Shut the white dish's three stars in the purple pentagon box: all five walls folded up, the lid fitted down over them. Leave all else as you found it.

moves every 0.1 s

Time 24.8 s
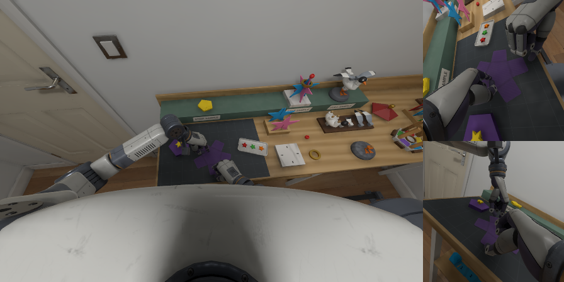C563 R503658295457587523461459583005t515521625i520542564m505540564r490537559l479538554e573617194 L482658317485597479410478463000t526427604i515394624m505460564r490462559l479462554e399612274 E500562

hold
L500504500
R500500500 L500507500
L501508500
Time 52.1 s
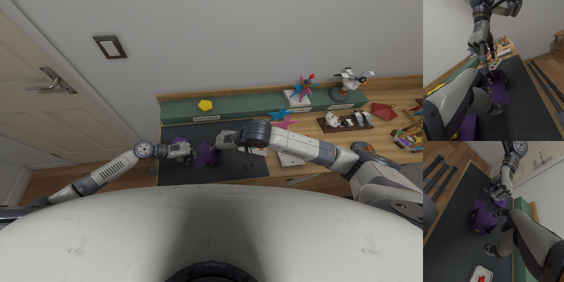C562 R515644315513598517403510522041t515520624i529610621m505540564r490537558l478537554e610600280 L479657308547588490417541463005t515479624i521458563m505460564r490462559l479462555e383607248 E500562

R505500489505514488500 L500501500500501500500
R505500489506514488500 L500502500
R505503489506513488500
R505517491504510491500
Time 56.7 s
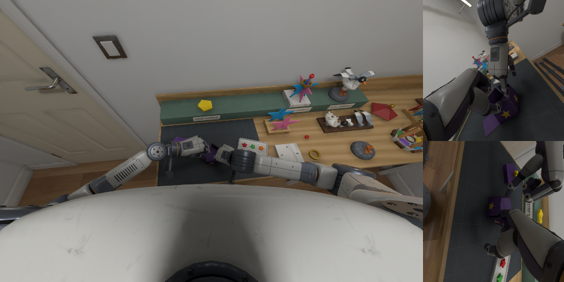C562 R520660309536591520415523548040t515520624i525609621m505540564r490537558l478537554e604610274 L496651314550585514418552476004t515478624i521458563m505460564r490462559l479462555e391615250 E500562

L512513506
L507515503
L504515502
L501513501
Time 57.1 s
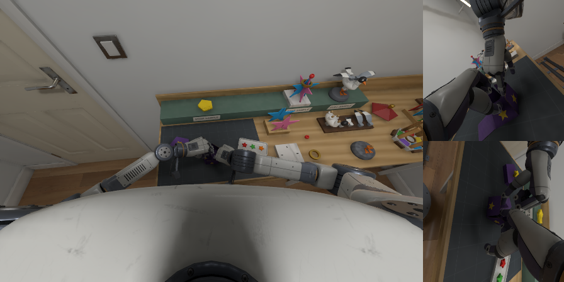C562 R520660309537591520415523548040t515520624i525609621m505540564r490537558l478537554e604610274 L500656316551585515419553476005t515478624i521458563m505460564r490462559l479462555e395618251 E500562

L500511501
L500508500
L499506500
L499503501
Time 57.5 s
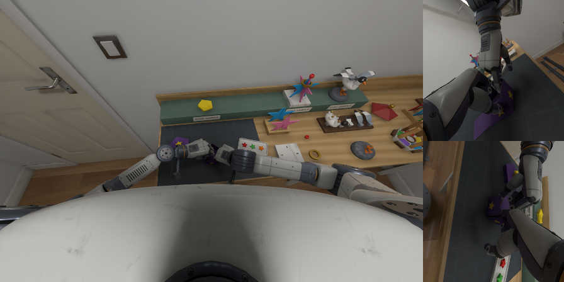C562 R520660309536591520415523548040t515520624i525610621m505540564r490537558l478537554e604610274 L500659315551585515419553477004t515478624i521458563m505460564r490462559l479462555e396618250 E500562

hold
L500501501
hold
hold
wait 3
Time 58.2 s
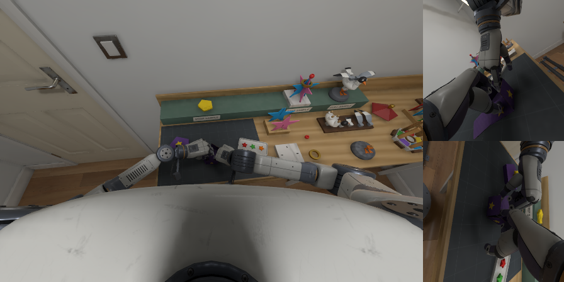C562 R520660309537591520415523548041t515520624i525610621m505540564r490537558l478537554e604610274 L499660316551585515419553476004t515477624i521458563m505460564r490462559l479462555e396618250 E500562

hold
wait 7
L500500501
L499496500
L497491499
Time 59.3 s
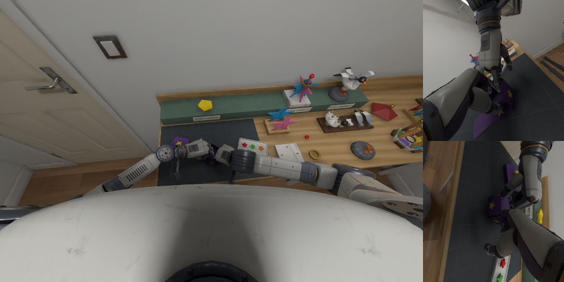C562 R520660309536591520415523548041t515520624i525610621m505540564r490537558l478537554e604610274 L499659315551585515418553476004t515478624i521458563m505460564r490462559l479462555e396618250 E500562

L493487498
L489486496
L486488495
L483491494
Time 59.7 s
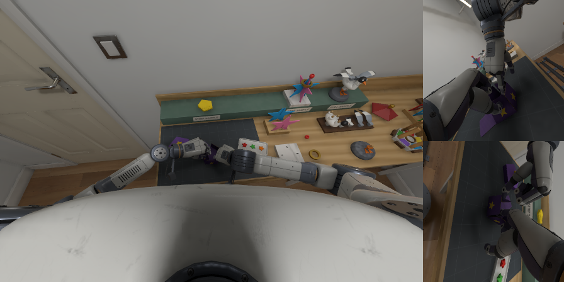C562 R520660309536591520415523548041t515520624i526611621m505540564r490537558l478537554e604610274 L495654314551585515419553477005t515479624i521458563m505460564r490462559l479462555e391615249 E500562

L480494494500501500500
L479496497500503501500
L482499507499508502500
L486501518500514503500
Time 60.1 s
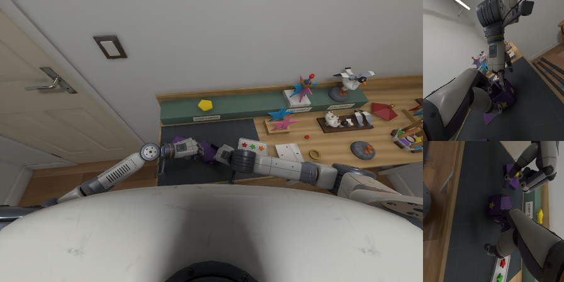C562 R520660309537591520415523548041t515520624i526611621m505540564r490537558l478537554e604610274 L487652313550586513417552480005t515479624i521458563m505460564r490462559l479462555e386611248 E500562

R502505500 L489502524500517504500
L491503526500518504500
L496505527499518504500
L501508530499518504500
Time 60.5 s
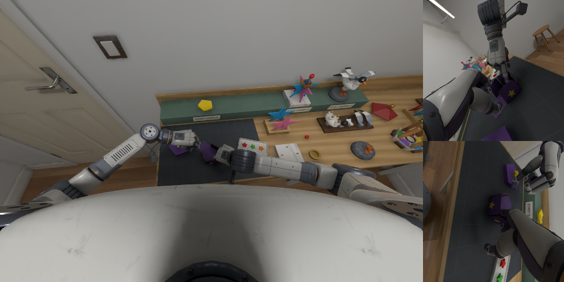C562 R520660309537591520415523548041t515520624i526611621m505540564r490537558l478537554e604610274 L484653322547588501412547502005t515479624i521458563m505460564r490462559l479462555e391611262 E500562

L506510531500517504500
L508510529500516504500
L508508523500513503500
L505506516500509503500
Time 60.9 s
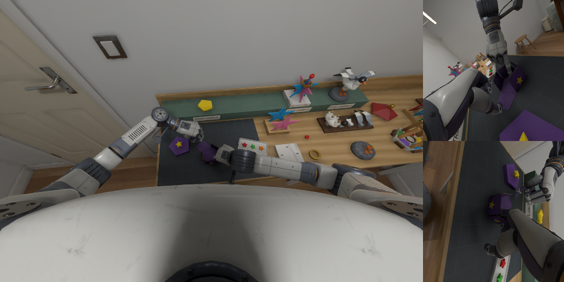C562 R520660309536591520415523548041t515520624i526612620m505540564r490537558l478537554e604610273 L486657333542590490413544521005t515479624i521458563m505460564r490462559l479462555e403612279 E500562

L502504508
L500501503500501501500
hold
hold
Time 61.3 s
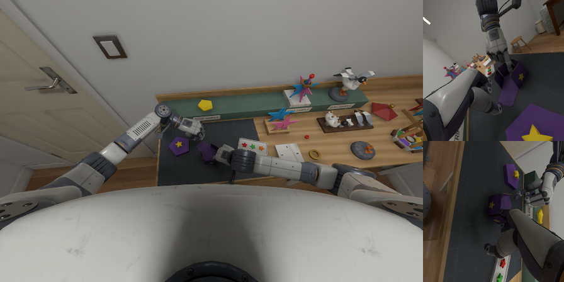C562 R520660309537591520415523548041t515520624i526612620m505540564r490537558l478537554e604610274 L487658335540591489413542525005t515479624i521458563m505460564r490462559l479462555e405611283 E500562

hold
L503508501500502500500
L505514501500504500500
L505513500
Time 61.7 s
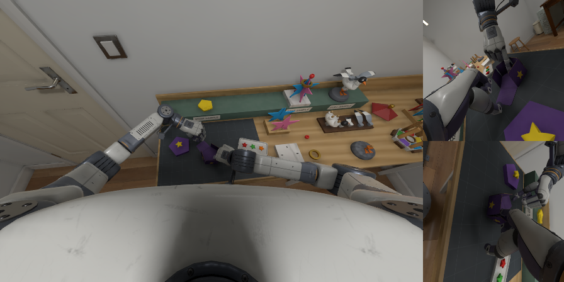C562 R520660309537591520415523548041t515520624i526612620m505540564r490537558l478537554e604610274 L488661335540591487414542527005t515479624i521458563m505460564r490462559l479462555e408612284 E500562

L502507500
L502504499
L502503497
L504503495
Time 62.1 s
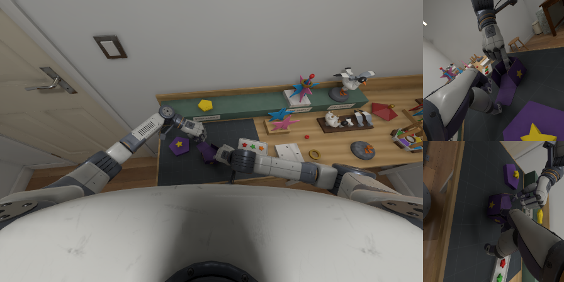C562 R520660309537591520415523548041t515520624i526612620m505540564r490537558l478537554e604610274 L489662335540591488413542528004t514478624i521458563m505460564r490462559l479462555e409613284 E500562

L505502493
L505499494
L504495496
L503492497499500498500
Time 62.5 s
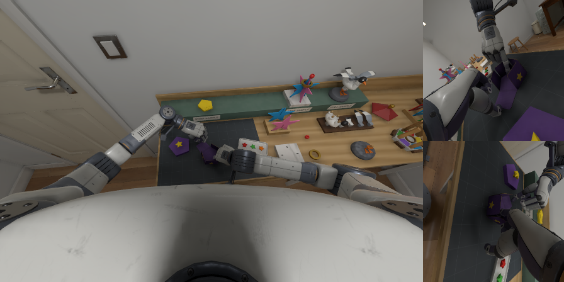C562 R520660309536591520415523548041t515520624i526611621m505540564r490537558l478537554e604610273 L490660333540591488413541528009t512483625i521458563m505460564r490462559l479462555e408613283 E500562

L502489497e494497500
L503487495498500497500
L504485494498500496500
L507484491498500495500
